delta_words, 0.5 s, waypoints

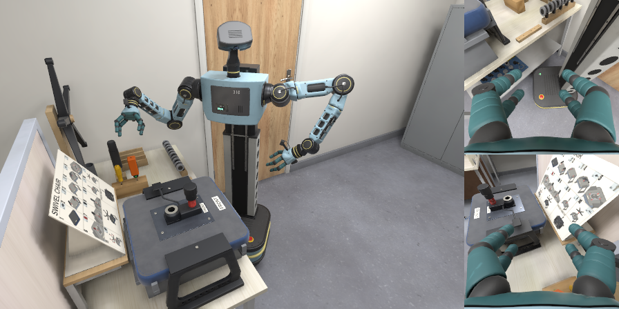R -492 547 1109, 9 52 -85, -99 0 -11, 82, tips 18 -49 131, 19 49 131, -19 49 131, -19 -49 131. L 193 763 1145, -75 60 28, 35 0 94, 59, tips 19 38 131, 19 -37 131, -19 -37 131, -19 37 131. Base. Camera 1635, -1 52 85, 100 2 0

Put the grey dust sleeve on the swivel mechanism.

R left 4 down 125 away 10 cw 1 open 1t500500500i500500500m500500500r500500500 L down 124 open 1t500500500i500499500m500500500r500500500 B500500500
